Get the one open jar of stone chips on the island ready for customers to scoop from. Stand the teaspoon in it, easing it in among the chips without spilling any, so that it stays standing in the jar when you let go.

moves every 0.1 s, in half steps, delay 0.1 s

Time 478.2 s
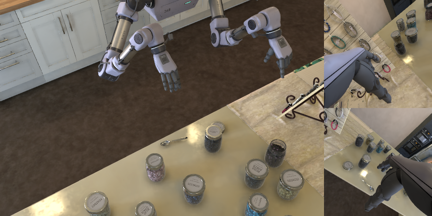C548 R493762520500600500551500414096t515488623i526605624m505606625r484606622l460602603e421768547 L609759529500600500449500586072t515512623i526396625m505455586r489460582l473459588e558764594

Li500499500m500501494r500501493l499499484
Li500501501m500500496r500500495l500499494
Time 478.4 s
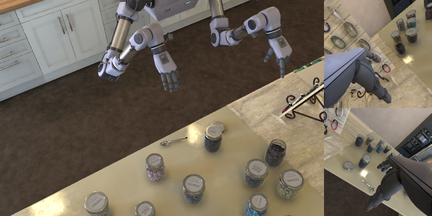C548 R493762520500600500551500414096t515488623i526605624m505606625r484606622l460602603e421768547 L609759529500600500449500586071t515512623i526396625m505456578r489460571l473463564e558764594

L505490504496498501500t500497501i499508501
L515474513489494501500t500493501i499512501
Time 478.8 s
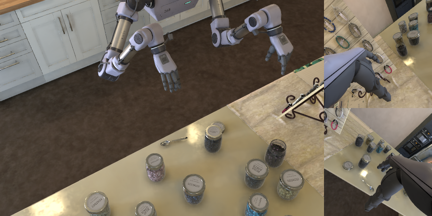C548 R493762520500600500551499414096t515488623i526605624m505606625r484606622l460602603e421768547 L611755531500600495447504585062t515507624i525405626m505456575r489460567l473462560e560764594

L542448548470486501500t500490498i499510491
L545456564469484505500t500489493i499510487
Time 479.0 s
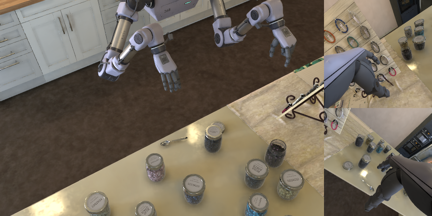C548 R493762520500600500551499414096t515488623i526605624m505606625r484606622l460602603e421768547 L615749534500599485443513581051t515501625i524413624m505456575r489460566l473462560e563765596

L543484572472486508500t500489489i499509488
L540516575480488511500t500489486i499509493
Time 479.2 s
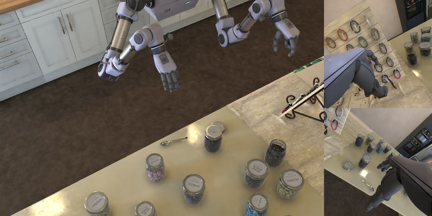C548 R493762520500600500551500414096t515488623i526605624m505606625r484606622l460602603e421768547 L620745541499597474438520576040t515493621i524420615m505456575r489460566l473462560e569768600

L527538561491492510500t500490490i499510497
L517542541497496510500t500490494i499509499
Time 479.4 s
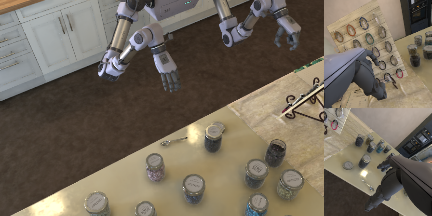C548 R493762520500600500551500414096t515488623i526605624m505606625r484606622l460602603e421768547 L623748548497595468435522572030t515486612i523425610m505456575r489460566l473462560e575774608

L509532519500498506500t500490498
Lt500494499
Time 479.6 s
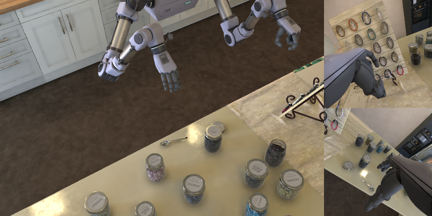C548 R493762520500600500551500414096t515488623i526605624m505606625r484606622l460602603e421768547 L625752552494594467433521571022t515480609i523431610m505456575r489460566l473462560e579778615

Lt500497500
Lt500499500i500501500
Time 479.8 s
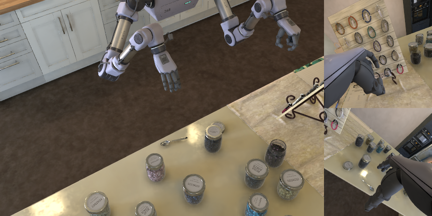C548 R493762520500600500551500414096t515488623i526605624m505606625r484606622l460602603e421768547 L625753552494594468433520571016t515476608i523433610m505456575r489460566l473462560e580779618

Lt500499500
Lt500501500i500502500
Lt500497499i499505498m500500498r500500498l500500499 B500498500
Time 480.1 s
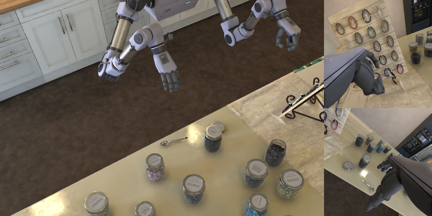C548 R493762520500600500551500414096t515488623i526605624m505606625r484606622l460602603e421768547 L625753552494594468433520571015t516475608i523434610m505456575r489460566l473462560e580779617

Lt500500499i500501500m500500499r500499500l500501500 B500492499
Lt500498500i500498500r500500501l500500501 B499483497
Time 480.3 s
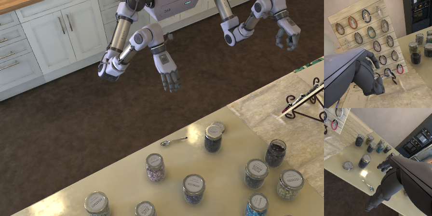C548 R493762520500600500551500414096t515488623i526605624m505606625r484606622l460602603e421768547 L625753552494594468433520571013t515475608i522436609m505456574r489460565l473462559e580779617

Lm500500501r500500501l500500501 B498474496
B498464495
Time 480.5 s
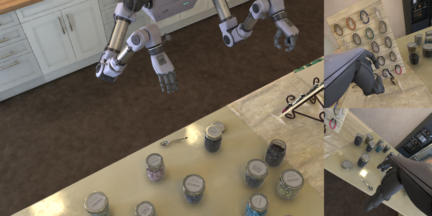C548 R489762518500600500550499414096t515488623i526605624m505606625r484606622l460602603e418768546 L621753549494594468433520572014t516474608i523434609m505456574r489460566l473463560e577779616

B498457494
B498450493
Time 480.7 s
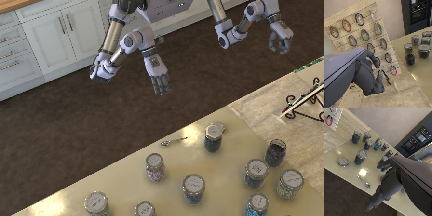C548 R481762515500600500550500413096t515488623i526605624m505606625r484606622l460602603e411768543 L613753545494594468434520572013t516473608i523433609m505456574r489460566l473463560e571779612

B497444492
B497439491
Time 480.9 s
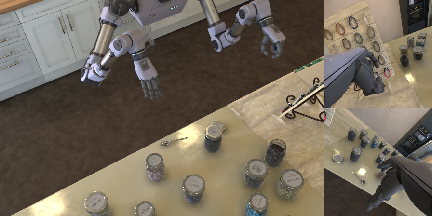C548 R470762509500600500549499413096t515488623i526605624m505606625r484606622l460602603e401768539 L602753538493594468434520573013t516473608i523433609m505456574r489460566l473463560e561779606

B496434490
B496432490
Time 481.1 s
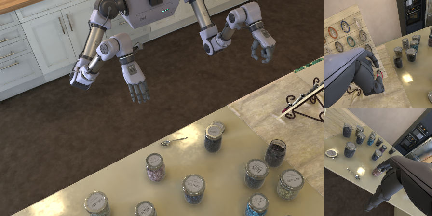C548 R456762504500600500548500412096t515488623i526605624m505606625r484606622l460602603e389768535 L589753531493594468436520574013t516473608i523433609m505456574r489460566l473463560e550779600

B496429490
B496427489
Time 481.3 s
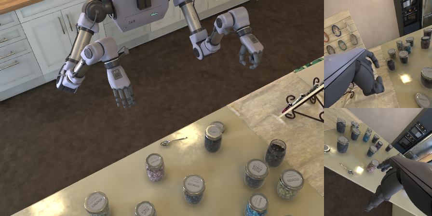C548 R441762498500600500546500411096t515488623i526605624m505606625r484606622l460602603e374768530 L575753523492594468437520575013t516473608i523433609m505456574r489460566l473463560e536779592

B496425489
B496426489
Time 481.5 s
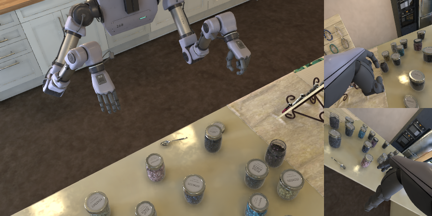C548 R425762491500600500545499411096t515488623i526605624m505606625r484606622l460602603e359768525 L559753514492594468438520576013t516473608i523433609m505456574r489460566l473463560e522779585

B496428490
B496431490
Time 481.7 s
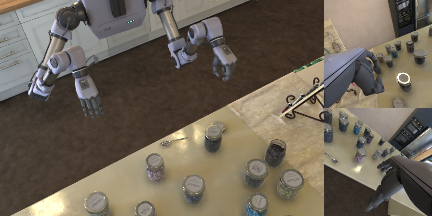C548 R414762487500600500544499410096t515488623i526605624m505606625r484606622l460602603e344768520 L548753509491594468439520576013t516473608i523433609m505456574r489460566l473463560e508779577

B496436491
B497441491
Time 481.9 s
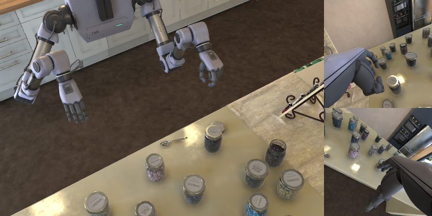C548 R394762480500600500542499409096t515488623i526605624m505606625r484606622l460602603e329768515 L529753499491594468440520577013t516473608i523433609m505456574r489460566l473463560e494779570

B497448492
L502500501 B498454493
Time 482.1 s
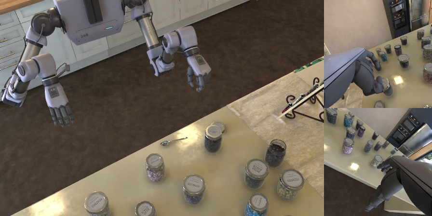C548 R382762476500600500541500409096t515488623i526605624m505606625r484606622l460602603e316768512 L517753493491594469441520578013t516473608i523433609m505456574r489460566l473463560e481779565

B498461495
B498469496
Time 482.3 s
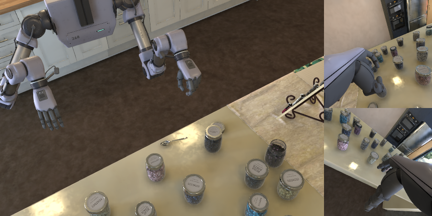C548 R372762473500600500540500408096t515488623i526605624m505606625r484606622l460602603e306768509 L507753489490594469442520579013t516473608i523433609m505456574r489460566l473463560e472779560

B499477497
B499486498
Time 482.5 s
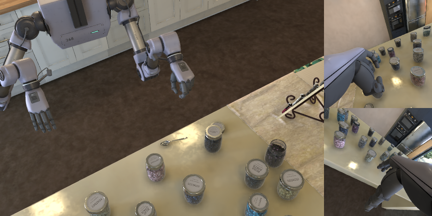C548 R365762470500600500540499408096t515488623i526605624m505606625r484606622l460602603e299768507 L500753486490594469442520579013t516473608i523433609m505456574r489460566l473463560e465779557

hold
hold
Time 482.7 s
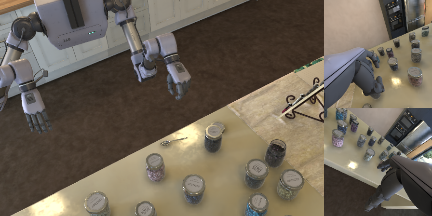C548 R363762470500600500540499408096t515488623i526605624m505606625r484606622l460602603e295768506 L498753485490594469442520579013t516473608i523433609m505456574r489460566l473463560e462779556

hold
hold
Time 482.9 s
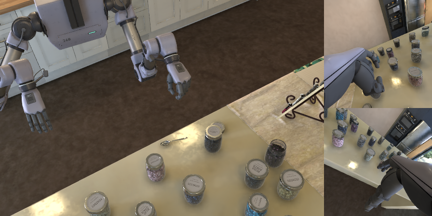C548 R363762470500600500540500408096t515488623i526605624m505606625r484606622l460602603e295768506 L498753485490594469442520579013t516473608i523433609m505456574r489460566l473463560e461779556

hold
hold
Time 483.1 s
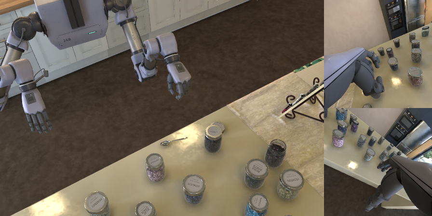C548 R363762470500600500540500408096t515488623i526605624m505606625r484606622l460602603e295768506 L498753485490594469442520579013t516473608i523433609m505456574r489460566l473463560e462779556

L502504501
L505522506501500502500
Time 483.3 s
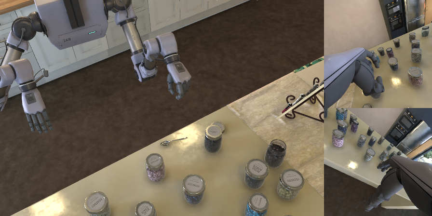C548 R363762470500600500540500408096t515488623i526605624m505606625r484606622l460602603e295768506 L498753485490594469442520579013t516473608i523433609m505456574r489460566l473463560e462779556

L509546513505500506500
L512572516507500511500
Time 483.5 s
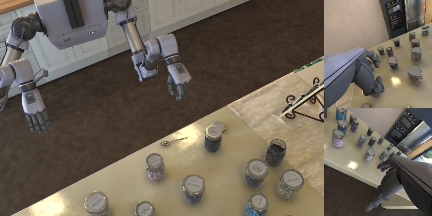C548 R363762470500600500539499408096t515488623i526605624m505606625r484606622l460602603e295768506 L499755485489594469442520579013t516473608i523433609m505456574r489460566l473463560e462780557

L512590514509500511500
L512604510511500512500
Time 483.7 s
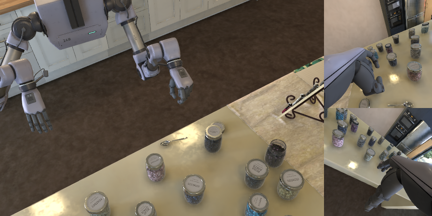C548 R363762470500600500540500408096t515488623i526605624m505606625r484606622l460602603e295768506 L500764488485595472441514580013t516473608i523433609m505456574r489460566l473463560e464783563

L510606507509500511500
L511608505509500511500
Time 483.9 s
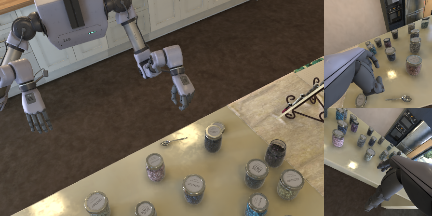C548 R363762470500600500539500408096t515488623i526605624m505606625r484606622l460602603e295768506 L501775489481595476441508580013t516473608i523433609m505456574r489460566l473463560e465786569

L509610505507500511500
L507610504505500510500
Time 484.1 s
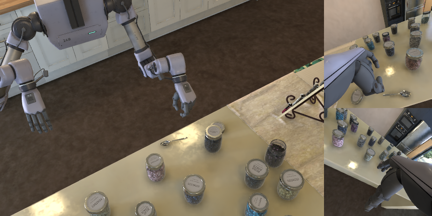C548 R363762470500600500539500408096t515488623i526605624m505606625r484606622l460602603e295768506 L502786489477595479441503581013t516473608i523433609m505456574r489460566l473463560e465789575

L507610504506498508500
L505608504504498507500
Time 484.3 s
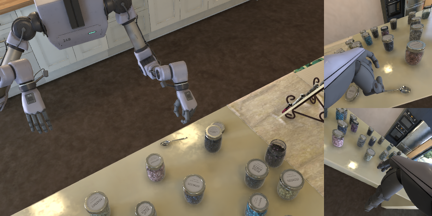C548 R363762470500600500539500408096t515488623i526605624m505606625r484606622l460602603e295768506 L503798490474595481441500581013t516473608i523433609m505456574r489460566l473463560e464791579

L503608503503500505500
L501604504503500505500
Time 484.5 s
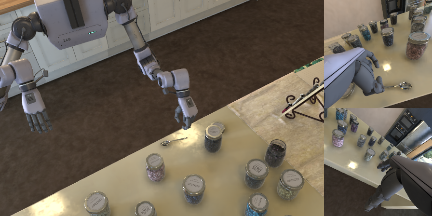C548 R363762470500600500539499408096t515488623i526605624m505606625r484606622l460602603e295768506 L503809490471594483441497580013t516473608i523433609m505456574r489460566l473463560e463792582

L501596504
L499578504
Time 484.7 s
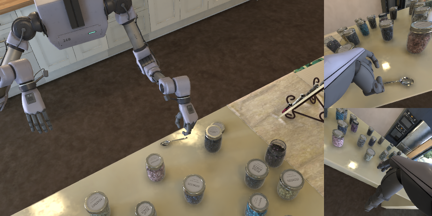C548 R363762470500600500539500408096t515488623i526605624m505606625r484606622l460602603e295768506 L503820491470594484441495580013t516473608i523433609m505456574r489460566l473463560e462793585

L499558504500498500500
L499532502
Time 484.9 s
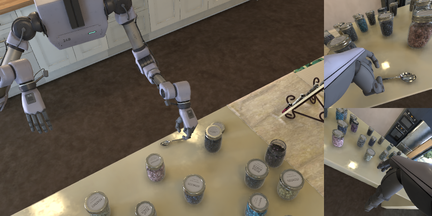C548 R363762470500600500539500408096t515488623i526605624m505606625r484606622l460602603e295768506 L503828491469594484441495580013t516473608i523433609m505456574r489460566l473463560e460794586

hold
hold
